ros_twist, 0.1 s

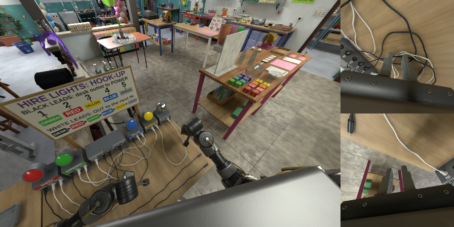R 485 -222 114, 32 -13 -94, 40 92 0, 21. L 299 186 76, 34 28 -90, -92 30 -26, 21. Base. Camera 126 -16 769, 65 -14 -75, -21 -98 0

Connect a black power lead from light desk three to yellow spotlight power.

right_twist: {linear: {x: -0.088, y: -0.032, z: -0.043}, angular: {x: 0.03, y: -0.03, z: -0.64}}
right_gripper: {position: 0.021}
left_twist: {linear: {x: -0.169, y: 0.150, z: -0.011}, angular: {x: -0.07, y: 0.14, z: 0.62}}
left_gripper: {position: 0.021}
cmd_vel: {linear: {x: 0.000, y: 0.000}, angular: {z: 0.00}}
